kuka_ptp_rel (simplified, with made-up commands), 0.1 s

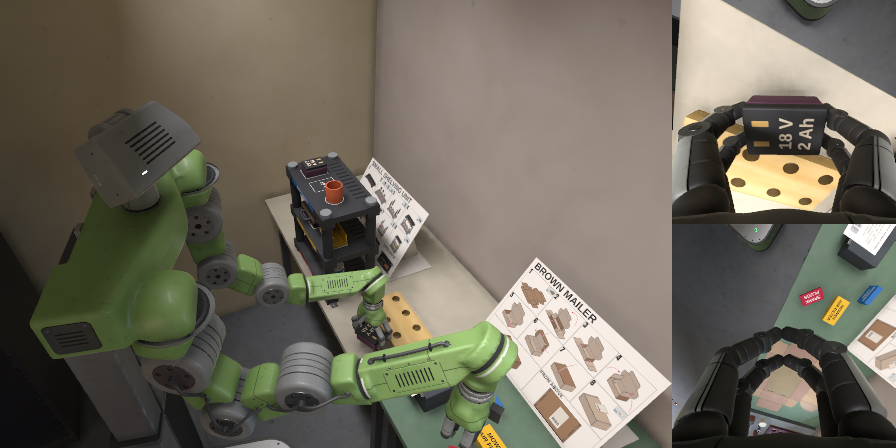R joints 15 20 91 5 67 -156 11, 558 -325 1160, 0 0 -100, 76 65 0, 0, tips 18 -8 146, 18 5 146, -18 6 146, -18 -7 146. L joints 4 5 31 48 149 101 91, 522 227 775, 0 0 -100, -60 80 0, 75, tips 19 46 147, 18 -46 146, -18 -45 147, -18 46 146. Torso joints 792. Base. Camera 265 -721 2022, 12 77 -62, 98 -18 -3

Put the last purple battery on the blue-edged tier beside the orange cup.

R: PTP_REL {A1 0.02, A2 -0.11, A3 0.16, A4 -0.01, A5 0.04, A6 -0.03, A7 0.01}
L: PTP_REL {A1 0.06, A2 -1.66, A3 1.42, A4 1.72, A5 -0.92, A6 2.02, A7 2.50}
L: GRIP(60.7)
